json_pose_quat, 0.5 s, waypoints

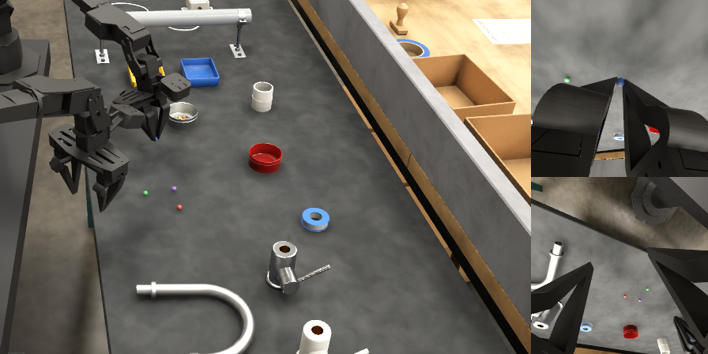R 314 -226 131, 0 1 -100, -70 71 0, 66. L 434 45 67, 18 -19 -96, 74 67 1, 8. Camera 384 -1267 977, 17 78 -61, 99 -14 9
{"right": {"position": [0.314, -0.226, 0.131], "rotation": [0.003, -0.378, 0.926, 0.003], "gripper": 0.066}, "left": {"position": [0.434, 0.045, 0.067], "rotation": [0.123, 0.405, 0.905, -0.049], "gripper": 0.008}}

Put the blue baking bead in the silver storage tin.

{"left": {"position": [0.491, 0.158, 0.068], "rotation": [0.218, 0.303, 0.925, -0.068], "gripper": 0.004}}
